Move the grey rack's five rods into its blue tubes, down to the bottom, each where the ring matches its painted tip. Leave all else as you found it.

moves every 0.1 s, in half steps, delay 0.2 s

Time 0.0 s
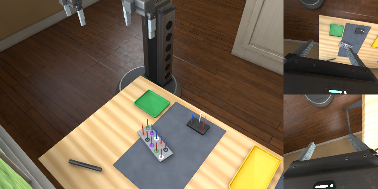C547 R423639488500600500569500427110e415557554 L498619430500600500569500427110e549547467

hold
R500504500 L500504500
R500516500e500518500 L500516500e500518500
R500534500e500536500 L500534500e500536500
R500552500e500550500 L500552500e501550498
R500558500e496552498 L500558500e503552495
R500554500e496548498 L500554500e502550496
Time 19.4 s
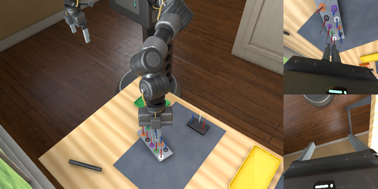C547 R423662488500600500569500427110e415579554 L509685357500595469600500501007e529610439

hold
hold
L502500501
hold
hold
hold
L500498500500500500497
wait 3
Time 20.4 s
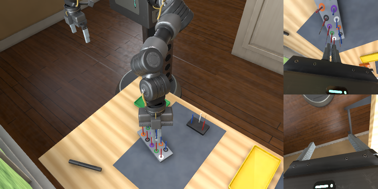C547 R423662488500600500569500427110e415579554 L509685357500595469600500501000e529611438

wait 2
L499492502
L499482502
L499466502
L500454500
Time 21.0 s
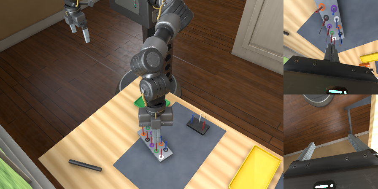C547 R423662488500600500569500427110e415579554 L509685357500595469600500501000e529610439

L500444500
L500440500
L499442502
L499450502
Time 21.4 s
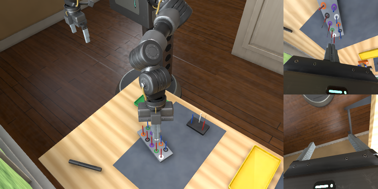C547 R423662488500600500569500427110e415579554 L510675357500595469600500501000e526606440

L502460510
L504470520
L496484538
L485494557
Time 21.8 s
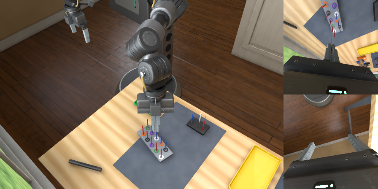C547 R423662488500600500569500427110e415579554 L510666358500595469600500501000e526601442

L471498575
L463498582
L463500582
L472502573
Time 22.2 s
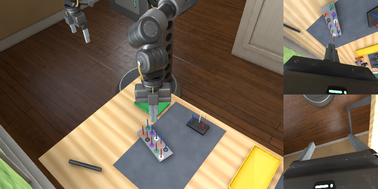C547 R423662488500600500569500427110e415579554 L506665369500595469600500501000e537594446

L486504554
L497504532
L503508517
L502512505
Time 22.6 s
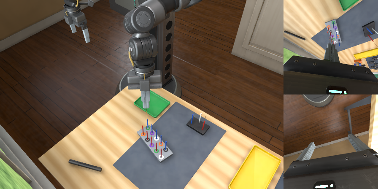C547 R423662488500600500569500427110e415579554 L501665382500595469600500501000e544592448

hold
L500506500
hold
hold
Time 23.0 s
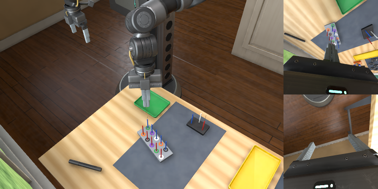C547 R423662488500600500569500427110e415579554 L502667383500595469600500501000e544593447

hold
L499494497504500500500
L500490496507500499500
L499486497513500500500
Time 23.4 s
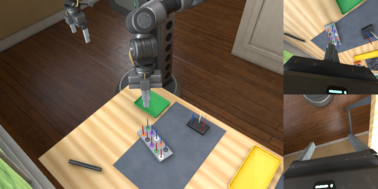C547 R423662488500600500569500427110e415579554 L502667383500595470600500501000e544593447

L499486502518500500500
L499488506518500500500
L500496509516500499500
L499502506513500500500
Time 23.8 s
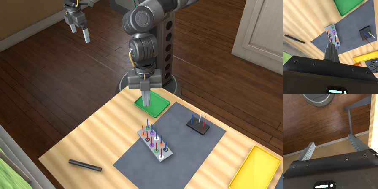C547 R423662488500600500569500427110e415579554 L502665383500598480600500501000e538592447

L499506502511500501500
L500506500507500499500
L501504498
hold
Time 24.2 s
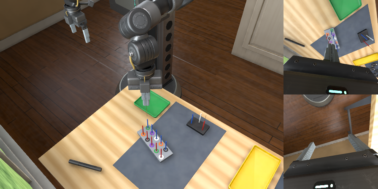C547 R423662488500600500569500427110e415579554 L501666384500599488600500501000e533593446

hold
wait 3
L499502502502500501500
L499506502
L499510502
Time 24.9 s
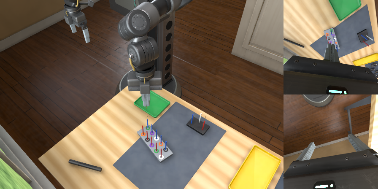C547 R423662488500600500569500427110e415579554 L502666383500599488600500501000e532593446

L499512502
L501512503
L501512503
L499508502
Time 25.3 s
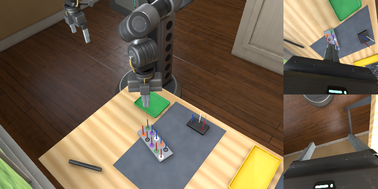C547 R423662488500600500569500427110e415579554 L501668384500599489600500501000e533594445

hold
L500502500
L500502500
L501504498
